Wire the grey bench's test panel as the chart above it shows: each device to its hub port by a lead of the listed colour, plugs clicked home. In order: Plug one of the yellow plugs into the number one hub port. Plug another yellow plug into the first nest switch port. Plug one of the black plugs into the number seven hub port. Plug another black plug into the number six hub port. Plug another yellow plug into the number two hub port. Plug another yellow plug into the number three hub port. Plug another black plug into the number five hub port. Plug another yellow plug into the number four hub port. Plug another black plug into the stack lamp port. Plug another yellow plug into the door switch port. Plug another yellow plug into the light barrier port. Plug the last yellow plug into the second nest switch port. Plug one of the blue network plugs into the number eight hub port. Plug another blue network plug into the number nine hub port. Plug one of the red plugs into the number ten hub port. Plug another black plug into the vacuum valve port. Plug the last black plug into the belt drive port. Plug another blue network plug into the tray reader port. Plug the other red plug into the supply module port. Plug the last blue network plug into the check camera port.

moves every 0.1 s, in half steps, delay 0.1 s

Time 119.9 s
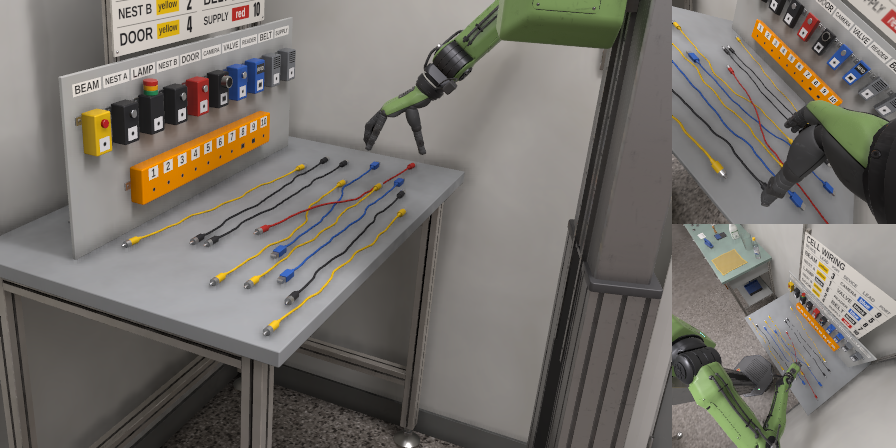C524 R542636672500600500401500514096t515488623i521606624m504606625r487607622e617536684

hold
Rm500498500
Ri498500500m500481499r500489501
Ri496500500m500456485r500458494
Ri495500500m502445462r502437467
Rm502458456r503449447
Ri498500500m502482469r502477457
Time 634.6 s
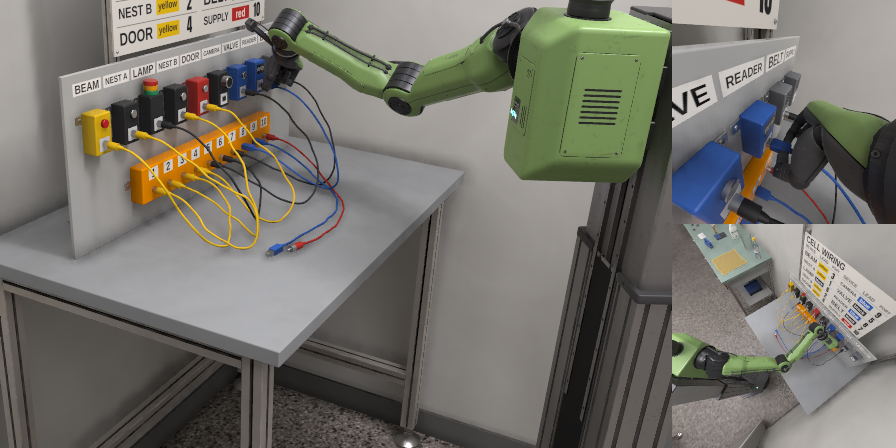C524 R469618711465592519536495593005t519533606i518559608m507545563r490543556e544599656

Ri504482488
hold
hold
hold
Rt502513493i503487492
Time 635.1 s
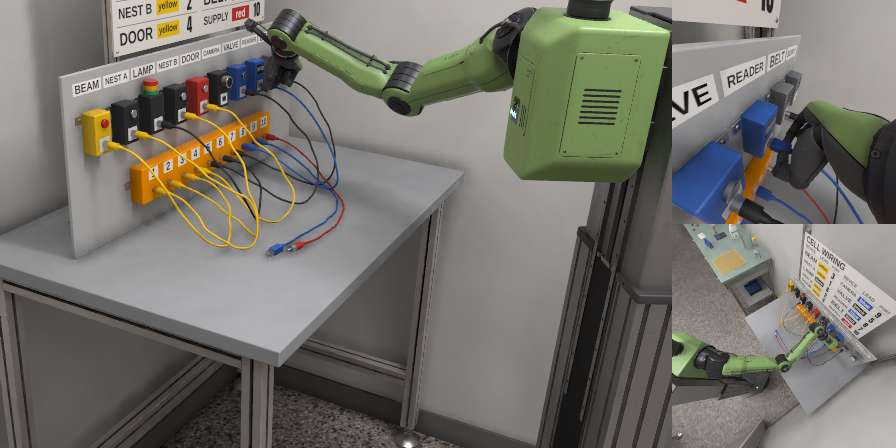C524 R469618711465592518536495593004t519533606i518559608m507545563r490543556e544599656

Rt501504498i501496498
Rt500499500i500501500
Rt500497501i497502500
Rt500496501i499503500
R502502501t500496501
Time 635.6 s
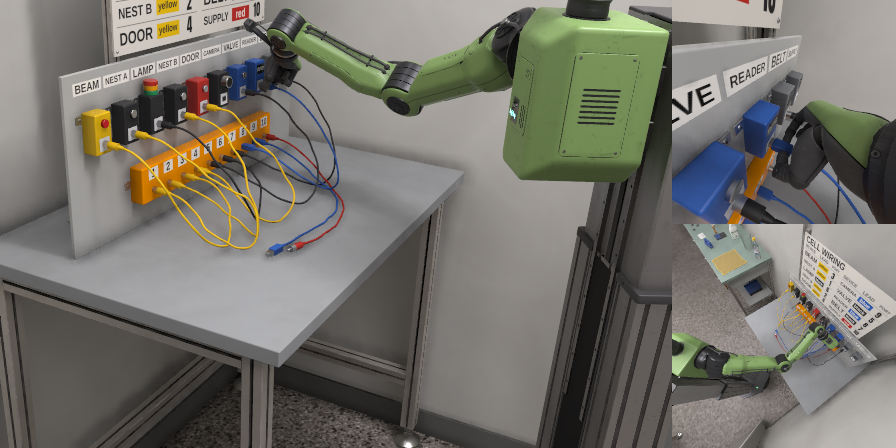C524 R468618711465592518536495593008t519530607i519562609m507545563r490543556e544599656

Rt500499499i499502499
Rt500500499m500499502r500499501
R501498498i499501500m500499505r500499505
R510500495500502496500t499500500m500500506r500497506
R521500491498504493500m500500506r500498507
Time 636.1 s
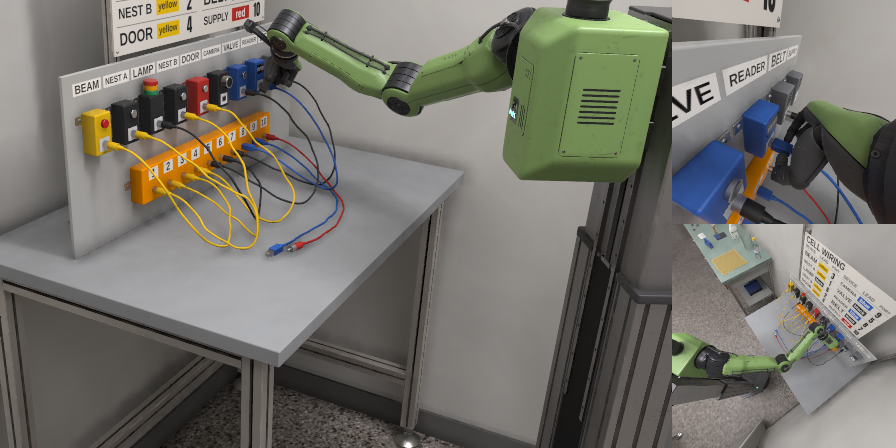C524 R470618711466592519536494593010t518529606i518564608m507544567r490542560e544599656

R525500490499506491500m500500506r500499505
R523500489499504491500m500499505
Rr500500502
hold
Rt500501500i500499499
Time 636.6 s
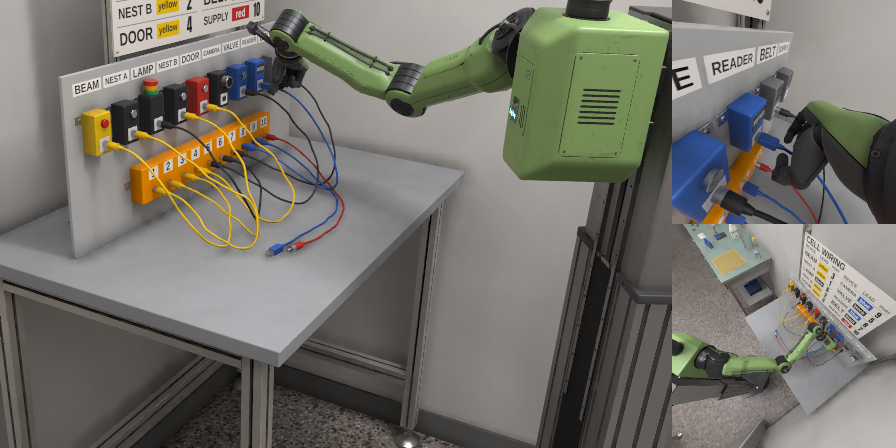C524 R474618709472594519539493592010t518529606i518564608m507543574r490540566e546600657

Rt500505500i501495500
hold
R501498498i500495500
Rt500502500i500495500
Ri500495500
Rt500502500i501495500
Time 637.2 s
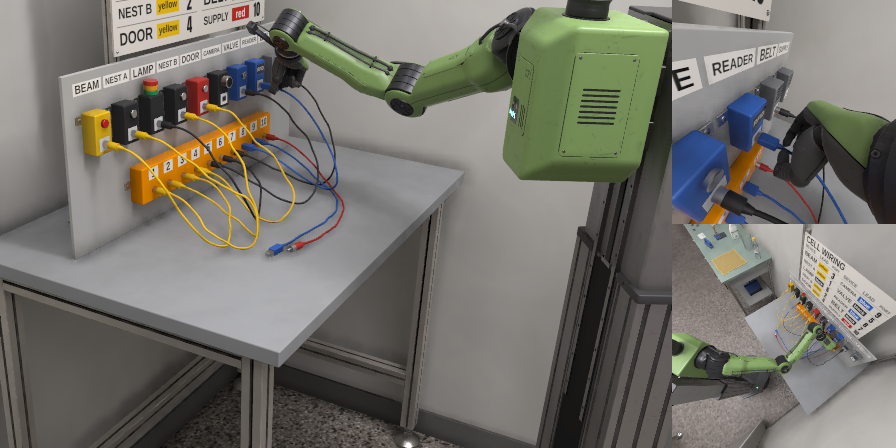C524 R474618709472594519539493592000t518535606i519556608m507543574r490540566e546600657

Rt500503500i501495500
Rt500503500i501495499
R500500500t500504500i500500499
Rt501504498i501495497
Rt501511493i502488492m500500498r500500497
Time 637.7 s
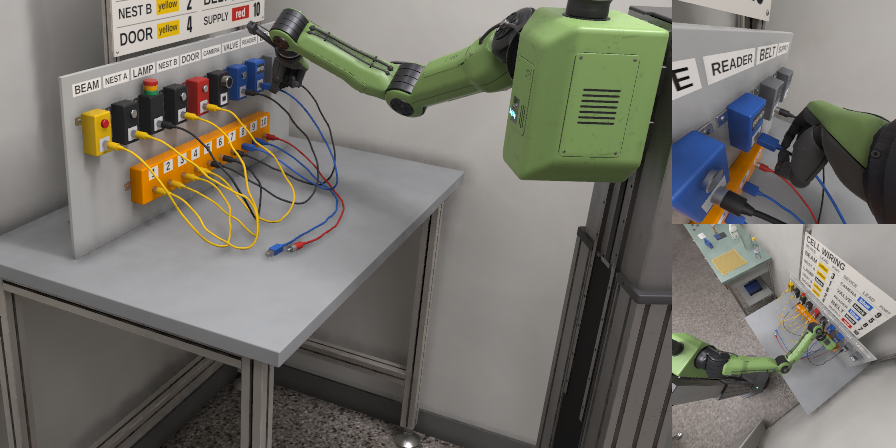C524 R474618709472594519539493592000t518537607i519554608m507543574r490540566e546600657

Rt503517488i504481487m500500497
R497500501501500503500t503518488i504481487m500500497r500500497
R492500504500500504500t503518488m500500497r500500497
R487500506500498506500m500500497
R482500508502498507500m500500497r500500497
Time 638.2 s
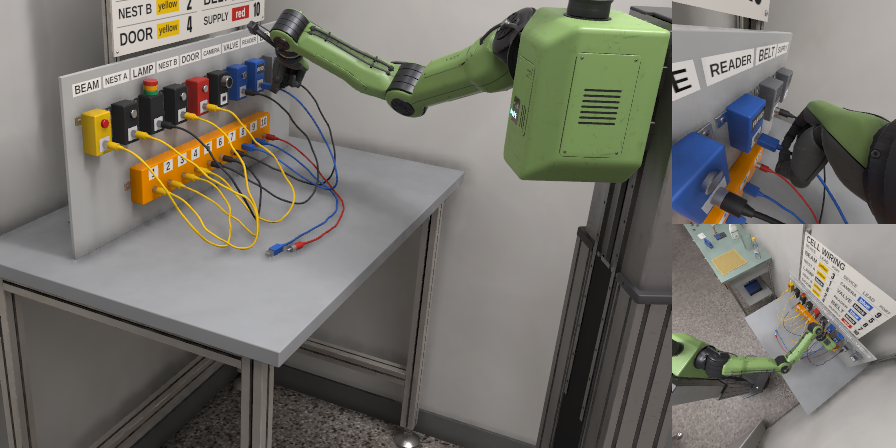C524 R474618709470593519539494592000t517538606i519551608m507544569r490540561e546600657

R482502508502498507500m500500497r500501497
R482506508500498504500t503519488m500500497
R482502508500498504500i504482487m500500497r500501497
R481502510500498504500
R479504511500498504500m500501498r500501498
